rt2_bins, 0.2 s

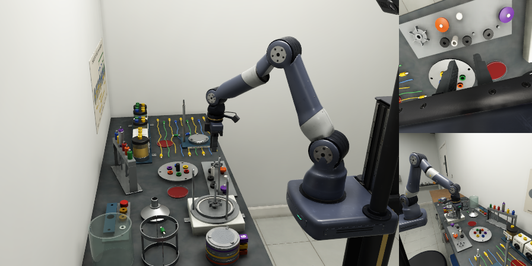R 407 -316 1017, 5 0 -100, -1 100 0, 30. Base. Camera 674 1135 1713, -13 -91 -39, -99 14 0

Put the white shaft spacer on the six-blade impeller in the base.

0 126 113 96 128 132 128 188 128 128 128
